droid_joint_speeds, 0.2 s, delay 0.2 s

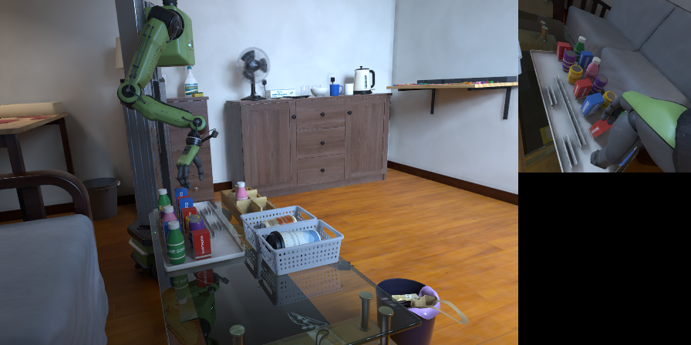R joints -26 25 96 -84 130, 205 -390 558, 13 11 -99, -50 -85 -16, 58, tips 15 10 125, 23 83 125, 6 83 125, -10 40 66. Torso joints 637. Base. Camera 593 -1662 903, -10 97 -24, 99 9 -4

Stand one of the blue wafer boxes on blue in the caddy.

[-0.03, -0.12, -0.02, -0.25, 0.67, 0.39, 0.000, 0.000, 0.000, 0.000, 0.000, 0.000, 0.000, 0.000, 0.000, 0.000, 0.000, 0.000, 0.000, 0.000, 0.000, 0.00]
